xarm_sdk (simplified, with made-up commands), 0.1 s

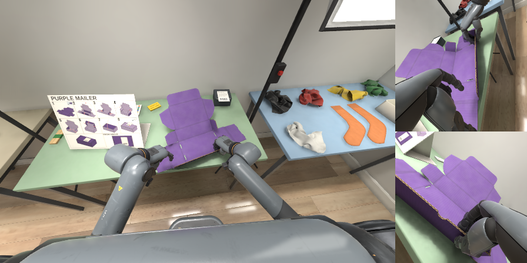R 464 -138 53, 16 7 -98, 90 39 18, 0, tips 17 41 122, 24 56 124, 6 56 123, -13 53 121. L 376 134 116, -1 10 -100, -76 64 7, 51, tips 17 -1 124, 28 -91 125, 6 -44 75, -13 -40 67. Base. Head -4 52. Camera 125 -5 661, 61 -4 -79, -7 -100 0
right.set_servo_cartesian([464.1, -138.5, 52.7, 169.9, -0.1, 113.6])
right.set_gripper_position(0)
right.move_thumb(16.8, 40.6, 122.2)
right.move_index(24.3, 56.3, 123.7)
right.move_middle(5.6, 55.6, 123.3)
right.move_ring(-13.1, 53.4, 121.0)
left.set_servo_cartesian([376.4, 133.7, 115.5, 176.0, 3.8, -130.5])
left.set_gripper_position(448)
left.move_thumb(16.7, -0.5, 123.6)
left.move_index(27.6, -91.4, 125.2)
left.move_middle(5.6, -43.8, 75.3)
left.move_ring(-13.1, -40.3, 66.9)
base.move(0.0, 0.0, 0.0)
head.move(-4.1, 52.0)

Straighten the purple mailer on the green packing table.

right.set_servo_cartesian([456.7, -129.1, 52.5, 170.0, 0.0, 109.0])
right.move_thumb(18.3, 52.8, 117.7)
right.move_index(23.4, 47.1, 120.2)
right.move_middle(5.6, 52.6, 122.1)
right.move_ring(-13.1, 50.3, 120.0)
left.set_servo_cartesian([376.6, 133.4, 115.4, 176.0, 3.8, -130.5])
left.set_gripper_position(449)
left.move_thumb(16.9, -0.9, 123.7)
left.move_index(27.6, -91.7, 125.2)
left.move_middle(5.6, -43.8, 75.5)
left.move_ring(-13.4, -40.0, 66.5)
